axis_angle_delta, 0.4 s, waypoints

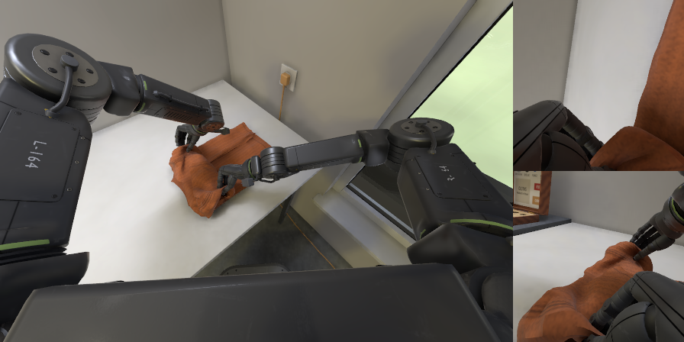R 380 94 846, -35 47 -81, 71 70 9, 1, tips 12 29 105, 18 43 106, 2 43 106, -11 39 103, -23 40 92. L 562 230 845, -36 46 -81, -84 -53 7, 1, tips 12 -29 105, 16 -43 106, 2 -42 106, -10 -39 102, -23 -40 92. Base. Head -3 56. Camera 125 -4 1324, 55 -3 -83, -5 -100 0

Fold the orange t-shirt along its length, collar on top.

right position: 0.0 0.0 0.0; rotation: 0.74 0.67 -0.02 0.2; gripper: 4.7; thumb: 0.0 -2.4 -0.1; index: 0.0 3.1 0.0; middle: 0.1 2.8 0.0; ring: -0.1 3.5 0.0; little: -0.2 3.2 0.0
left position: 0.0 0.0 0.0; gripper: 4.5; thumb: 0.1 2.4 0.0; index: 0.1 -2.7 0.1; middle: 0.1 -2.8 0.0; ring: -0.2 -3.5 0.0; little: 0.0 -3.3 0.0
base: 0.0 0.0 0.0
head: -0.3 -0.1
